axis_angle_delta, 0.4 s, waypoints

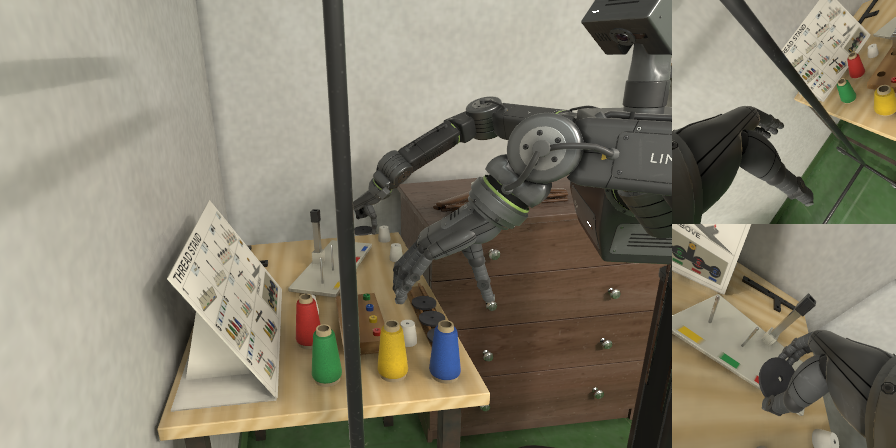R 612 -269 117, -1 0 -100, 99 -17 -1, 50, tips 12 6 105, 20 69 106, 6 68 105, -8 34 50, -18 34 45. L 370 422 318, 0 0 -100, -100 0 0, 81, tips 13 10 103, 18 -89 104, 3 -90 105, -11 -90 102, -24 -88 86. Base. Camera 358 949 605, 24 -90 -35, -97 -24 -6

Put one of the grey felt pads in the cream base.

right position: 6.6 -2.8 -1.4; rotation: -0.23 -0.42 -0.88 1.8; gripper: 3.6; thumb: 0.1 0.6 0.0; index: 0.0 -0.2 0.0; middle: 0.0 -0.4 0.0; ring: 0.0 0.0 0.0; little: 0.0 0.0 0.0
left position: 0.0 0.0 0.0; rotation: -0.63 0.78 -0.02 0.1
base: 0.0 0.0 0.0
